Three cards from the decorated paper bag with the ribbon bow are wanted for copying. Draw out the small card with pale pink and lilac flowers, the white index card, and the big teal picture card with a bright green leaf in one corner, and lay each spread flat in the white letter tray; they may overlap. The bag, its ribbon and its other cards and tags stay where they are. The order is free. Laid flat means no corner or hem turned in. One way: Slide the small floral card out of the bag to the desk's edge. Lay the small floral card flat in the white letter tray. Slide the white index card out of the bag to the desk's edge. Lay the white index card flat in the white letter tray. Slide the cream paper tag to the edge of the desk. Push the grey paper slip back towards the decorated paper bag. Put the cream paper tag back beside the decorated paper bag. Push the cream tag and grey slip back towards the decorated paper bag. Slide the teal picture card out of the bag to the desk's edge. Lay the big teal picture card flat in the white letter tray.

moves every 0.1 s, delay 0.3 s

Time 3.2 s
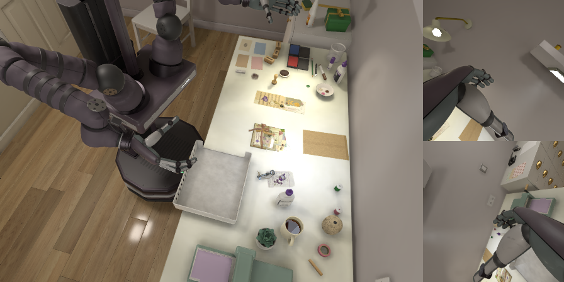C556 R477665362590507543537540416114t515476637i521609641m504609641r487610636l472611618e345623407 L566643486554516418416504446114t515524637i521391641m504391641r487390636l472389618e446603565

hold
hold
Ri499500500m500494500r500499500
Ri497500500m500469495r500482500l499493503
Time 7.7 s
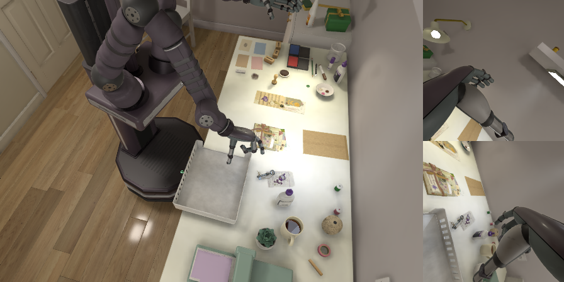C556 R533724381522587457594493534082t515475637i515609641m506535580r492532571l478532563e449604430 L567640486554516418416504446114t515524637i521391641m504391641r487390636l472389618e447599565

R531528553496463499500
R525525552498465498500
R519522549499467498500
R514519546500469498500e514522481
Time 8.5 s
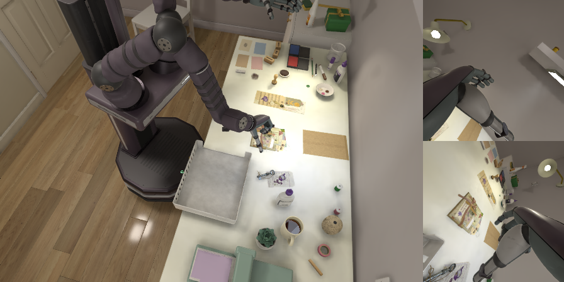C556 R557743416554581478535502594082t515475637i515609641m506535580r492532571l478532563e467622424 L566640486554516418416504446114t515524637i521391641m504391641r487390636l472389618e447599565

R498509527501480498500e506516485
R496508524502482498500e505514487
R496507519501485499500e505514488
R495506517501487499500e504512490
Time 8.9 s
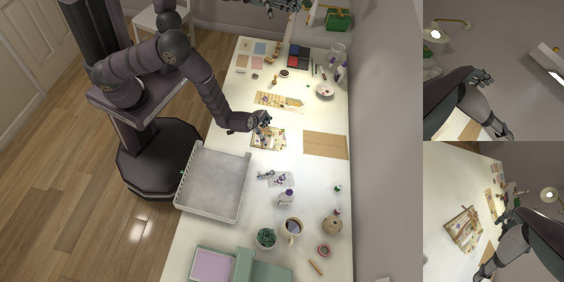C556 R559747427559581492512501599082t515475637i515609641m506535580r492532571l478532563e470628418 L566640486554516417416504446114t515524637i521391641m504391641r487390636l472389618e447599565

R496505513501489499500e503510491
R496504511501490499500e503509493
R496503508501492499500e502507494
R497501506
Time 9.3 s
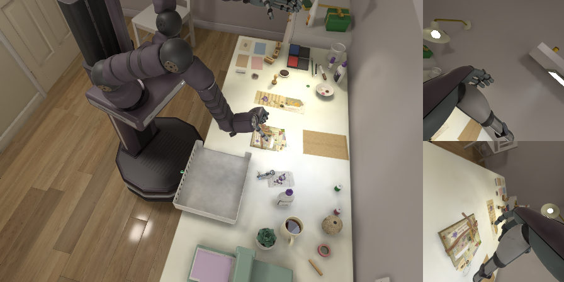C556 R558750435560580504493500600082t515475637i515609641m506535580r492532571l478532563e471632414 L566640486554516417416504446114t515524637i521391641m504391641r487390636l472389618e447599565

R497501503500497499500
hold
hold
R499499500
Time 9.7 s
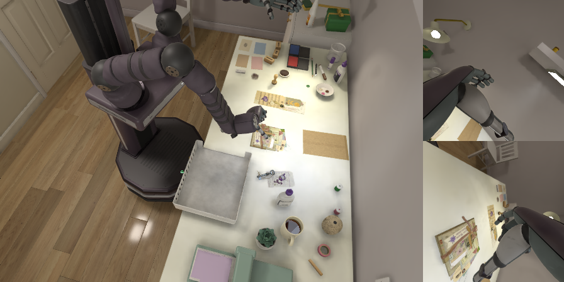C556 R557752439560579511483499599082t515475637i515609641m506535580r492532571l478532563e472635412 L566640486554516417416504446114t515524637i521391641m504391641r487390636l472389618e447599565

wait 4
R498498500
hold
hold
hold
R501505500t500503501i500496500 L504519494503506498500t500499501i500502500m500502500r500502500l500501501
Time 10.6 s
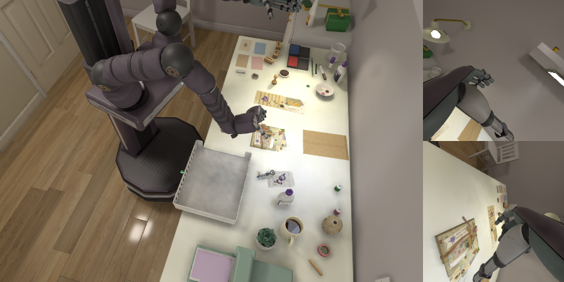C556 R557752439561579511482500598082t515475637i515609641m506535580r492532571l478532563e472635412 L566640486554516417416504446114t515524637i521391641m504391641r487390636l472389618e447599565

R502512500t500507503i500492502m500500498r500501498l500500499 L508539488505513495500t500494502i500503501r500504500l500503502
R504518501t500503501i500496500m500501500r500500499 L512557481507518494500t500497501i500503500m500503500
R505520501500501500500t500508502i500497500m501500500 L512561477507520492500t500489503i500509500m500506500r500504500l500503502
R505519501t500519504i500485501m501500498r500500498l500500498 L511561476508521492500t500499500i500503499m500504500
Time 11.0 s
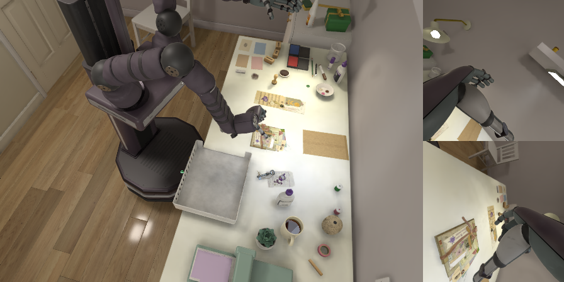C556 R557752439561579511482500598080t515476638i515608641m506535580r492532571l478532563e472635412 L567641486554516417416505447114t515524638i521391641m504391640r487390636l472389618e448599565

R503520501t500505500i500497499m501500500r500500501l500500501 L509560475508522492500t500493502i500501500m500501500r500504500l500502500
R504520501i500499499m500500501l500500501 L510560475508522493500t500502499i500499500m500502500r500502500
R504520502t500495497i500499499 L510561476507522493500t500501500m500501500r500503500l500503500
R504519502t500503499 L511562477507521493500t500495501i500505500m500502500
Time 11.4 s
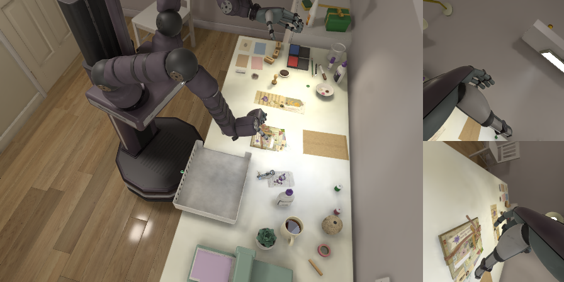C556 R559758439561579511483500598064t515488641i515599642m507535579r492532569l478532562e475640412 L571661480537520409407516466103t515515640i521399641m504397640r488396636l472394621e468596557

R504519502500501500500t500506500i500495500 L511563477507521493500t500497500m500505500r500504500l500503500
R504520502t500506500i500496500 L511563477507521493500t500495501i500502500m500502500
R504518501t500504500i500496500 L511563476508521493500t500485502i500508501m500506500r500504500l500503500
R502513501t500507501i500494500m500500499r500500499l500500499 L512562477508520493500t500498500i500503500m500502500
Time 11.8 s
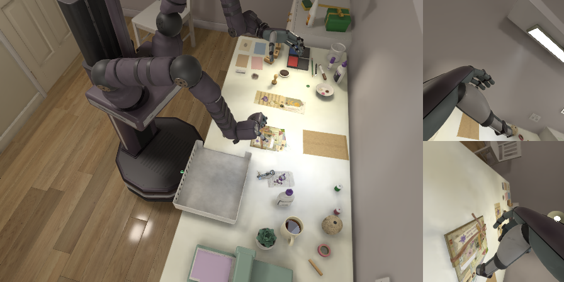C556 R560765440561579511483500599060t515489640i515594641m507535580r492532571l478532563e478646412 L574681471516526405404526491102t515515640i521399641m504398640r488399636l472397621e492599532

R501506500t500517501i501483499m500500496r500500497l500500497 L512561476508520493500t500489501i500508500m500505500r500504500l500504500
Rt500505500i500495499m500500499r500500499l500500499 L512561476508520493500t500507498i500500499m500501500
Rt500494499i500505500m500500501r500500501l500500501 L512561476508520493500t500493500i500506500m500505500r500504500l500503500e539559474
L512561476508520492500t500506498i500499500m500503500r500502500l500502500e534561474
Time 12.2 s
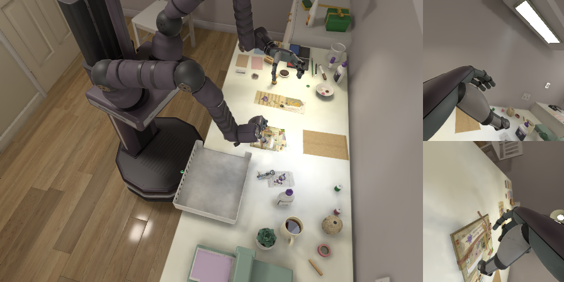C556 R562771440561579510484500599050t515496640i515588641m507535580r492532570l478532562e480651412 L577702463495534406407534517083t515503642i521407641m504404640r488403636l472401621e513614518

L512561475508520492500t500498500i500505500r500503500l500503500e530563476
L510559474508520492500t500486500i500511499m500506499e525562478
L508557473508519493500t500498500i500502500m500502500
L504551473507517494500t500489500i500505500m500506500
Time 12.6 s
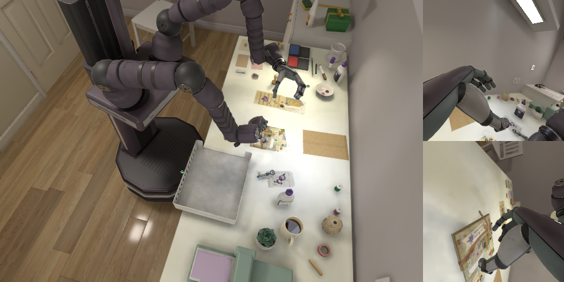C556 R562772440561579510484500599048t515498640i515587641m507535579r492532570l478532562e480652412 L580723456477543413417538541078t515502641i521411641m504408640r488408636l472405621e527633509

L500545474506514495500t500510498i500493500m500499500
L497539474505512495500m500498500
L495536473504511495500
L493535472504511495500
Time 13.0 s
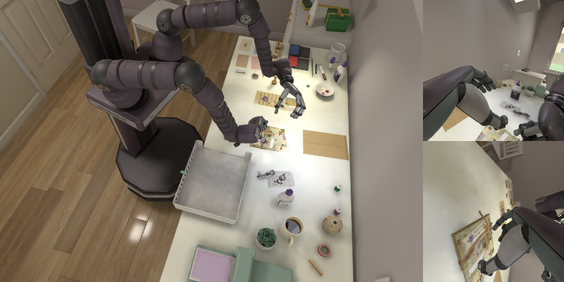C556 R562772440561579510484500599050t515496640i515588641m507535579r492532570l478532562e480652412 L582743448462552424432540562068t515497641i521416641m504412640r488409636l472407621e534652502

L493533474504511495500
L494524481503508497500
L497512490502504498500
hold
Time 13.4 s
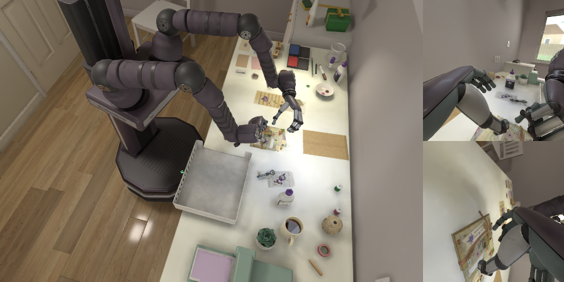C556 R562772440561579510484500599050t515496640i515588641m507535579r492532570l478532562e480652412 L581756439454558433444540572079t515505639i521411640m504410640r488409636l472407621e535665498

hold
L499499500
hold
hold
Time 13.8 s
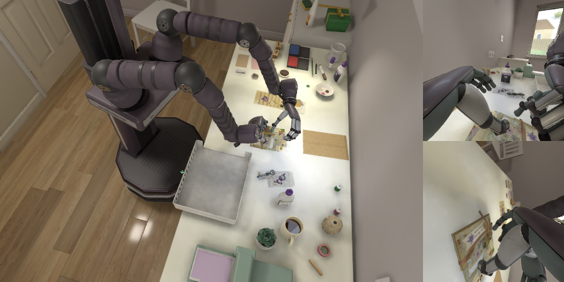C556 R562772440561579510484500599050t515496640i515588641m507535579r492532570l478532562e480652412 L579763435451561438450539577080t515505639i521411640m504410640r488409636l472407621e535672495

hold
L498498500
hold
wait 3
R499509500 L493506495
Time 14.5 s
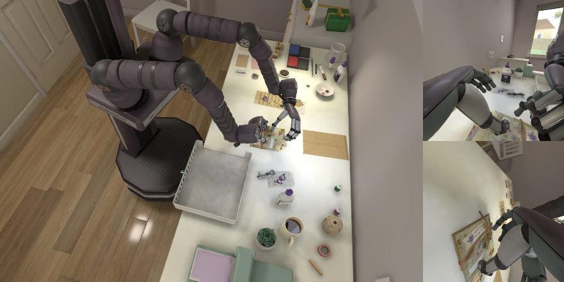C556 R562772440561579510484500599050t515496640i515588641m507535579r492532570l478532562e480652412 L579763435452561437450540577080t515505639i521411640m504410640r488409636l472407621e535672495

R498518500 L487513490
R498523500 L482519486
R498520499 L481519485
R499512500 L485514489
hold
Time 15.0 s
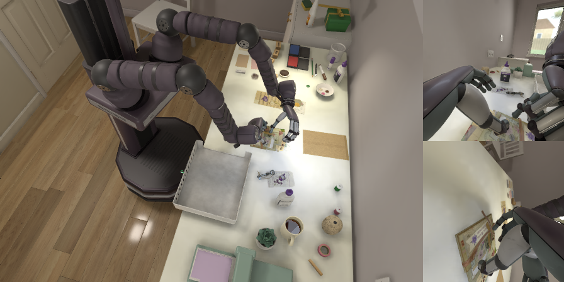C556 R562774440561579510484500599050t515496640i515588641m507535579r492532570l478532562e481654412 L578765434452561437450539577080t515505639i521411640m504410640r488409636l472407621e535672494

hold
R499503500
hold
hold
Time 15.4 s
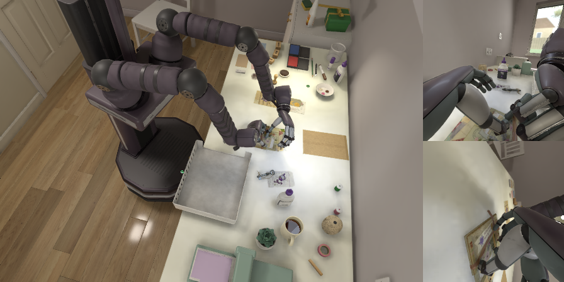C556 R562779440561579511484499599051t515496639i514588640m507535579r492532570l478532562e481658412 L573770430452561437450540577080t515505639i521411640m504410640r488409636l472407621e534675492

R499503500 L499507500e499510496
L499513499
Ri502500501 L499513499
L499508500
Rt502500501
Ri502500501
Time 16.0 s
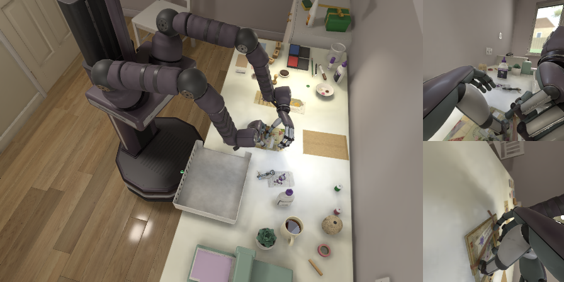C556 R562779440561579511484499599051t514496639i514588640m507535579r492532570l478532562e481658412 L573772430452561437450540577080t515505639i521411640m504410640r488409636l472407621e534677491

Rt502501500
Ri502501500 Lt499501500
R499504500
Rt502501500i502501500 L500500500
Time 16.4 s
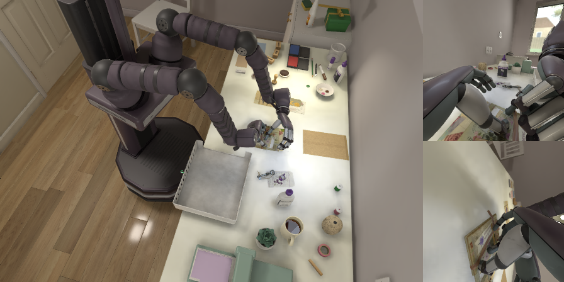C556 R562779440561579511484499599051t514496640i514587641m507535579r492532570l478532562e481658411 L573774430452561437450540577079t515505639i521411640m504410640r488409636l472407621e534679491

Ri503500500 L508500497t499502500
Ri503500501 L522501493
Rt503500500 L534501489
L538501488
L531500490t496499500
L519500494
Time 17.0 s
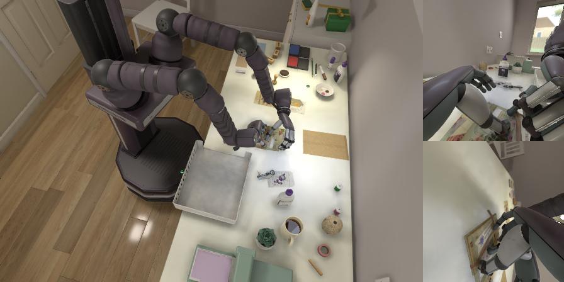C556 R562779440561578511484499599050t515496639i515588640m507535579r492532570l478532562e481658411 L574774429451561438450539577081t517506639i521411640m504410640r488409636l472407621e534681492

L508499497t494498500
R498504500
Lt492497500
hold
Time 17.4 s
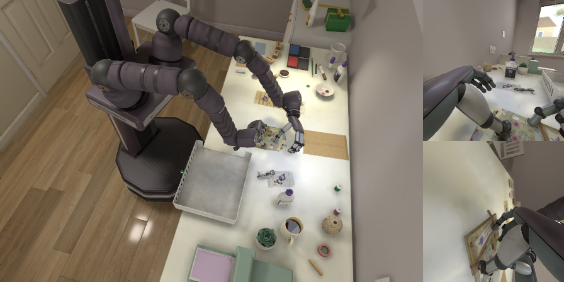C556 R562779440561578511484499599050t515496639i515588641m507535579r492532570l478532562e481658411 L586775425451561438450539578082t519508640i521411640m504410640r488409636l472407621e533693495

Ri501501500 Lt495493500i500506500m500506500r500506500l500505500
L497494501499498498500t497487500i500512500m500512500r500512500l500511500
L495490503499495496500t498488500i500512500m500512500r500512500l500511500
Ri502500501 L491488505497491493500t501490500i500505500m500505500r500505500l500509500
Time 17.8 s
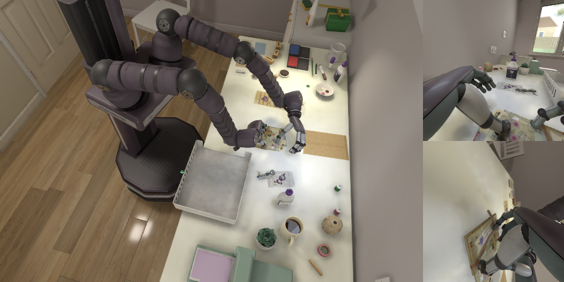C556 R562779440561578511483499599050t515496639i515588641m507535579r492532570l478532562e481658411 L587775425451561438450539577081t517506640i521411640m504410640r488410636l472407621e533694495

L489491507497487491500t501499500i500504500m500504500r500505500
L487495508496484489500m500503500r500503500l500503500
L487497508496483488500t500501500
L486498508496482488500t500497500
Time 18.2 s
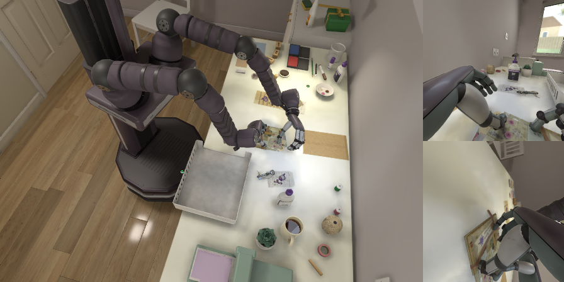C556 R562779440561578511483499599050t515496639i515588640m507535579r492532570l478532562e481658411 L586772426459562433447543573055t515492640i521423640m504422640r488422636l472420621e534686494

L487498508496482488500t500493500i500504500m500502500
L487499508496483489500t500498500i500501500m499500500
Rt503500501 L489501507497485490500t500494500i500503500m500502500
L492506505498489493500t500502500i500498500m500499500
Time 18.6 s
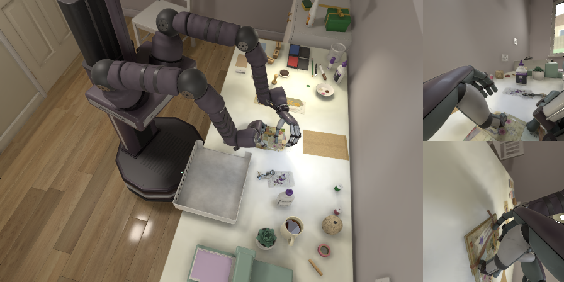C556 R562779440561578511483499599050t515496639i515588641m507535579r492532570l478532562e481658411 L584771428478562425441553561053t515493640i521425640m504425640r488424636l472422621e534675493

L498509502t500502500
L515509499e501517500
Rt503500500 L534505499e502522502
Ri501501501 L545503506
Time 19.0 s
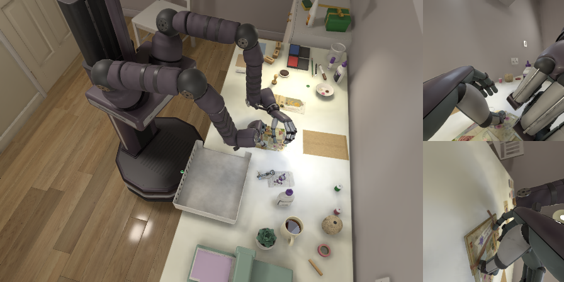C556 R562779440561578511483499599050t515496640i515588641m507535579r492532570l478532562e481658411 L581772430501560420437562547047t515489640i521427640m504426640r488424636l472422621e534671492

L547502518
L541501532t499500500
Rt503500499 L532500540
L518500532
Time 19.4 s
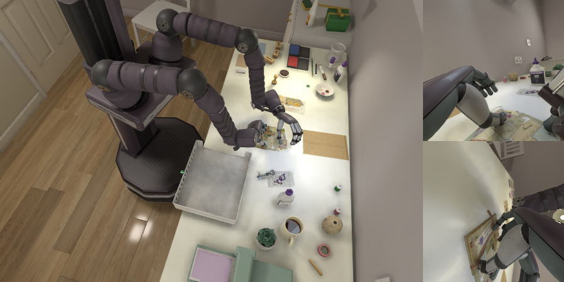C556 R562779440561578511484499599050t515496640i515588641m507535579r492532570l478532562e481658412 L592774430501560420437563546050t516490640i521426640m504425640r488424636l472422621e534677493

Ri502501500 L508500519t498502500
hold
Lt497503500
L499500500
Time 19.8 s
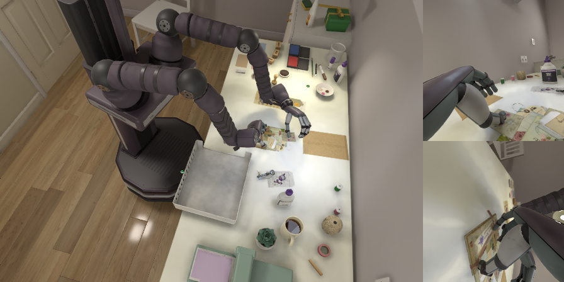C556 R562779440561578511483499599051t515496639i515588641m507535579r492532570l478532562e481658411 L602775441501560420437563546049t516489640i521426640m504425640r488424636l472422621e537683500

hold
R498497500 L500500505
R498484500 L503500515500498499500t497504499
R496471505500501502500t500504501i500496500 L505500524500497499500
R494460512502504505500t499512501i500488499m500500498r500501497l500500498 L506499530500496500500t496505500
R489456523505507509500t498505501i499495500m500500501r499500500l500500501 L505499532500496500500
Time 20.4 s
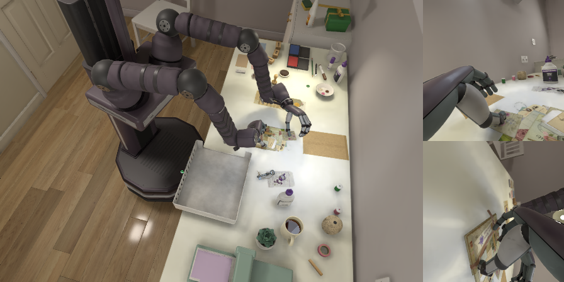C556 R562779440561579511483499599051t516496639i515588641m507535579r492532570l478532562e481658411 L602775442501560420437563546049t516489640i521426640m504425640r488424636l472422621e537683501

R485456532507510513500t499499500i500499500r500500501l500500501 L505499533500496500500
R481456540509511516500t500508500i500490499m500500499r499500500l500500499 L503500535501496500500t497504500
R480456543509513517500t500501499i500496500m499500500r500500501l501500500 L500500536501496500500e503499513
R479457543509513518500t500505499i500496500l500500501 L493500534500496500500e502496511
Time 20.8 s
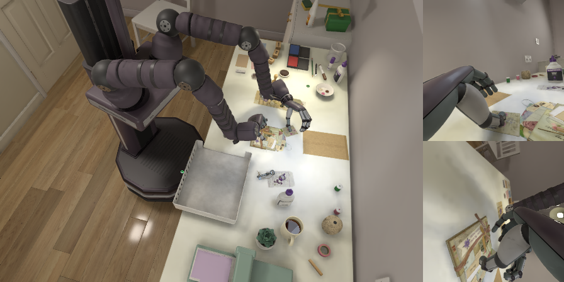C556 R560768443558581510487497599038t516504640i516580640m507535579r491533569l478532561e479648413 L605774451505560420435563543050t515490639i521426640m504425640r488424636l472422621e538682505

R479457543510513518500t499500500i499500501m500500501l500500501 L484500530e501493508
R478461543510513518500t500508500i500496500 L476500523
R477467543510513518500t500502500i500495500 L468500518501501499500t498504500
R474478542512511514500t500503500i500495500 L462500514
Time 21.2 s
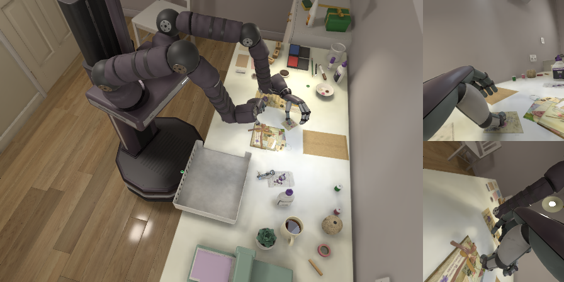C556 R555756455546588512501487599034t516506640i515575640m506535579r491532570l478532562e475635419 L606775460508560420434563541050t515490639i521426640m504425640r488424636l472422621e539681509

R471490540515508507500t500501500 L458500512500502500500t499504500
R466503539519505499500t500502500i500498500 L455500511500503500500
R463513537521504494500t500502500e509517493 L453500510t500503499
R460522537522503491500t500504500i500498500 L453500510500503500500
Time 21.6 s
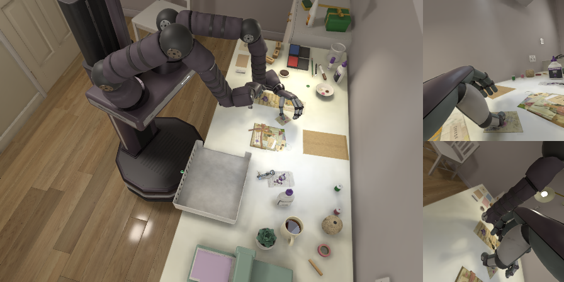C556 R547744472528594518521476595027t515511640i515570641m507535580r491532571l478532563e471626424 L598775469509560421434563540049t514489639i521426640m504425640r488424636l472422621e539677511

R459528536522503490500t500502500i500497500r500500499 L452500510500503500500e499494497
R460530536522503490500t501511498i501487496m500500498r500500497l500500498 L452499511500504500500t500504500e500498499
R460531536522503490500t500504500i500496499m500501500r500500499l500499500 L451499512500505501500t500505500e500499500
R459531537522503490500t500510499i500492498m500500497r500500498l500500498 L451499513499505501500t500505500e501498508
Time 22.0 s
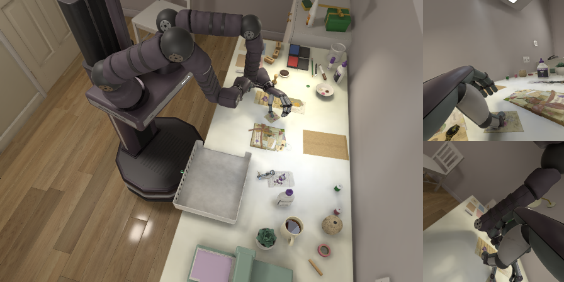C556 R536746486532587537524455586023t515514640i515568641m507535580r491532571l478532563e472630422 L583775473508560421435563542049t514489638i521426640m504425640r488424636l472422621e539673512

R458532538522503490500t499497501i499506502m500500501r500500502l500500501 L451500513499505501500e502498517
R459532537523503490500t500498501i500505502 L451500513500505500500e502497524
R460531535523503490500 L451500513500505500500e502497529
R460529525523503493500t500499500m500500501 L452500514500505500500e501499532
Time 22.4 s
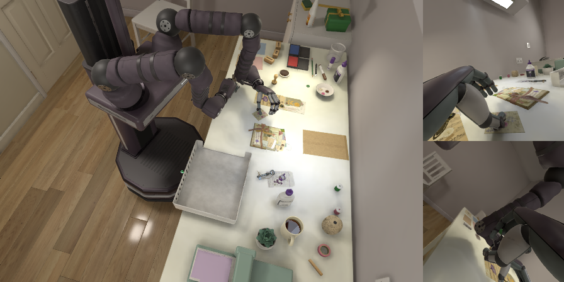C556 R524756499543571556520433571011t516521639i515560639m507535578r491532569l478531562e481647420 L568775477504560420436563545050t515490638i521426640m504425640r488424636l472422621e539672512

R460525511522501497500 L454499516499505500500t499506500e500500536
R462523495521500502500 L456499519e499502538
R465521482520498505500 L459499521e498501541
R472524480516498505500 L461499524500501500500t498506500e498502534
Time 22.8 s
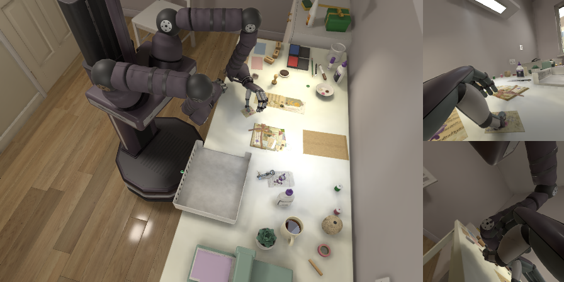C556 R511765512552550569513415551016t515519640i515565641m507535580r491532570l478532562e487676421 L553775482500561420438563548050t516490638i521426640m504425640r488424636l472422621e540670520

R480532485511498503500 L463500525t498506500e496504538
R487531493 L463500526t498506500e494506539
R493522497 L464500527e494507534
R497509499 L464500527t497507500e493507533
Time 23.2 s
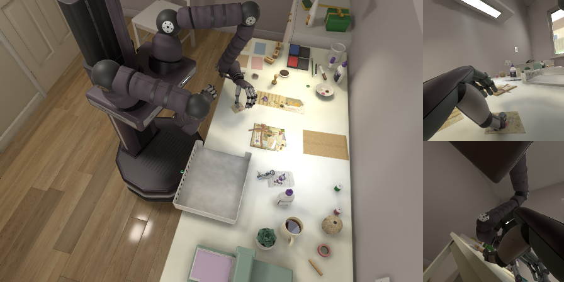C556 R500772509550534579516406531016t515519640i515565641m507535580r491532570l478532562e484695417 L539775489498560420440563549051t516492638i521426640m504425640r488424636l472422621e540670532

L464500527e490507538
L469500522t497508499e491505533
L480500515
Lt497508499
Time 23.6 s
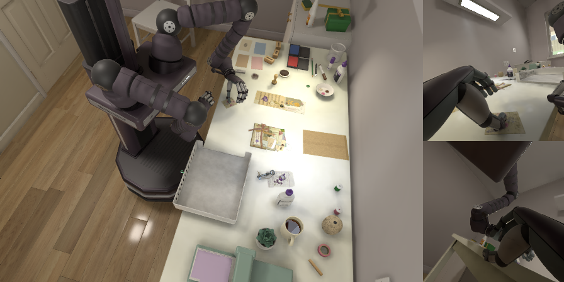C556 R497780508549531581516405526016t515519640i515565641m507535580r491532570l478532562e481705417 L528775498498560420440563549052t516492638i521426640m504425640r488424636l472422621e538671544

L496501502t497508500
Lt497509500
hold
hold
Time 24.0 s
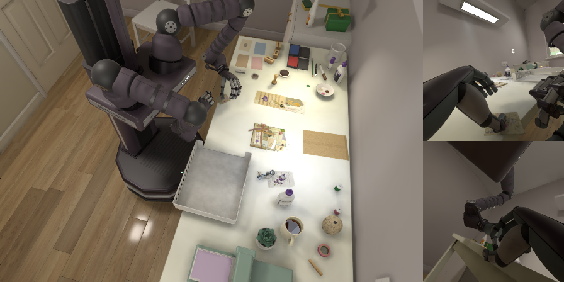C556 R497780508549531581516405526016t515519640i515565641m507535580r491532570l478532562e481705417 L521774504498560420440563549053t515494637i521426640m504425640r488424636l472422621e536672552

Lt497507500
Lt496510500
Lt497507499
Lt496509499
Lt497507499
Lt496510500
Lt497507500
Lt496510500
Lt497507500
Lt496510500
Lt497507499
Lt496509499
hold
Lt496507500
Lt496510500
Lt496507500
Lt496509500
Lt496507499
Lt496509499
Lt496507499
R501500500500501500500 L497501500t496510500
R507500502500505500500 L490501502t496507500
R514501504500508500500 L486501503t496510500
R518501505500511500500 L487501503t497507499
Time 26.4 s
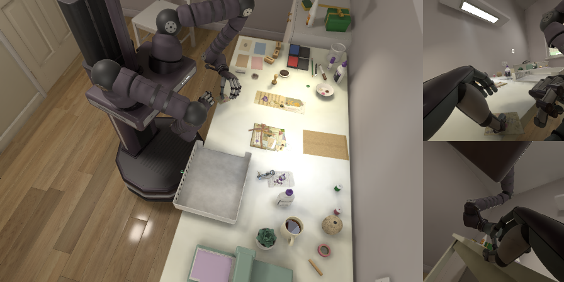C556 R497780508549531581516405526016t515519640i515565641m507535580r491532570l478532562e481705417 L521774504497560420440563549053t515494637i521426640m504425640r488424636l472422621e536672552

R518501505500511499500t500505500i500495500 L492499501t497510500
R513499503 L496492500t498507500
R506497501t500505500i500494500 L501484498t500505502i500498500m500499500r500499500l500499500
Rt500504500i500494500 L507480495500499500500t502506502i500501500m500501500r500506500l500506500
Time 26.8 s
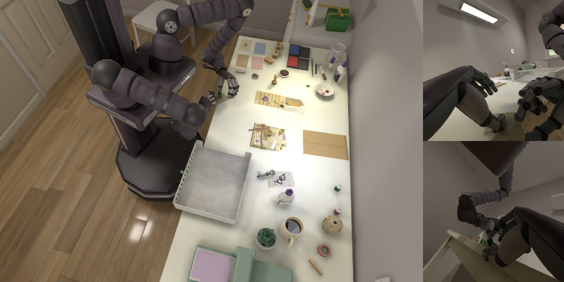C556 R502780509556531577519405525016t515519640i515565641m507535580r491532570l478532562e481706417 L518774505497560420440563549053t514493637i521426640m504425640r488424636l472422621e536673553

R499496500t500504500i500494500 L516480492500498500500i500497500m500497500r500502500l500501500
R499497500t500504500i500494500 L525483488500496500500t502497501i500497500r500496500l500495500
R499496500t500504500i500494500 L531486485499495499500i500495500m500495500r500491500l500491500
Rt500505500i500494500 L535488484499494499500t500496500
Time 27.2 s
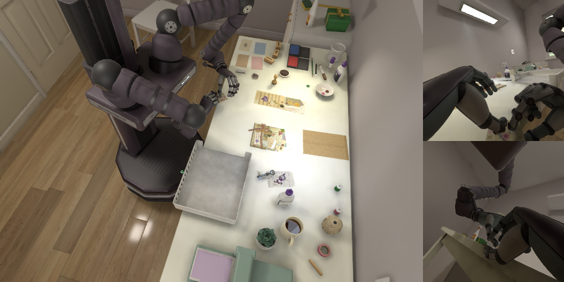C556 R504780509560531574519405524005t515526640i515557641m507535580r491532570l478532562e480708417 L519770505498560420439562549060t514501639i521425640m504425640r488427636l472425621e536669553

R499497500t500505500i500494500 L536488483500494499500t500501500i500496500m500496500r500495500l500495500e501484486
R499497500t500505500i500494500 L537488483500494500500i500497500m500497500e501483485
R499496500t499505500i500494500 L537488483500494500500t500504500i500495500m500496500r500496500l500496500e501483484
Rt499505500i500494499 L537489483500494500500m500497500r500497500
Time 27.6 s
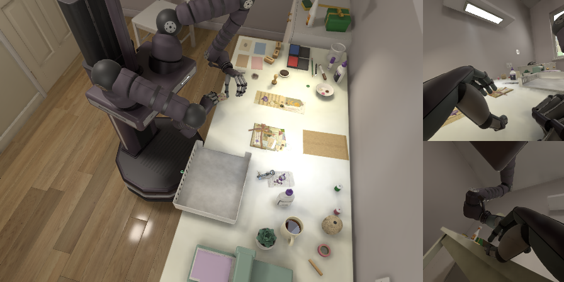C556 R504779509560531574519405524000t515531640i516549641m507535580r491532570l478532562e480707417 L529765500502560420437563545062t515497640i521420640m504420640r488419636l472417621e535663550

R499497500t500507499 L536489483500494500500t500504500i500496500m500495500r500495500l500496500
Rt500505498i501493497 L536489483500494500500t500503500m500497500
R499495499t501510497i502488495m500500498r500500498l500500499 L536488483500495499500t500505500i500496500m500496500r500496500l500496500
R500485499499500501500t501514496i503484493m500500496r500500496l500500497 L537488483501494499500
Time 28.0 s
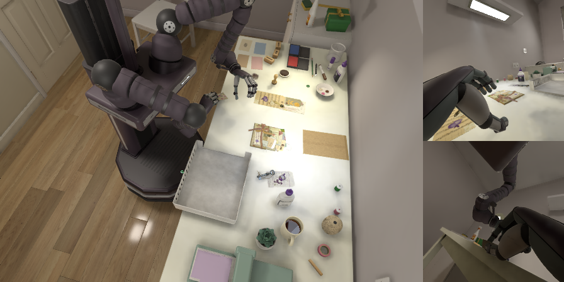C556 R504778509560531574519405524000t515533641i515547643m507535580r491532570l478532562e481706417 L542762494507560420434563541070t515501640i521415640m504416640r488415636l472412621e536657545

R501474499t501516495i503483492m500500496 L533489485501495499500t500502500m500498500
R505467499497501502500m500500496r500500496l500501497 L522492489500496500500r500499500
R509466498496502503500m500500496r500501496l500501497e507460492
R515466497494503505500m500500496l500501497
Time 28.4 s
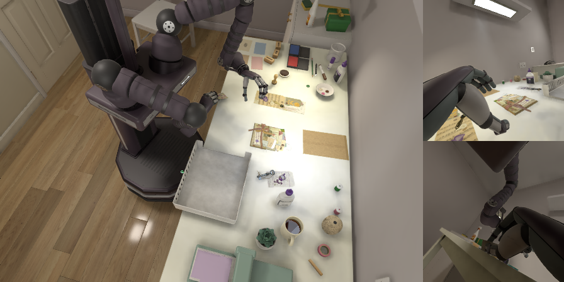C556 R505776509560531574520405524000t515533641i515546642m507535577r491532567l478532560e481705416 L554759488512560421432563537080t515505640i521411640m504411640r488410636l472408621e535652542

R516471497494503505500m500500496r500501497l500501497 L500499499
R512480497m500500496r500501497l500501497
R505490498m500500496r500501497l500501497
Rm500501496r500501497l500501497
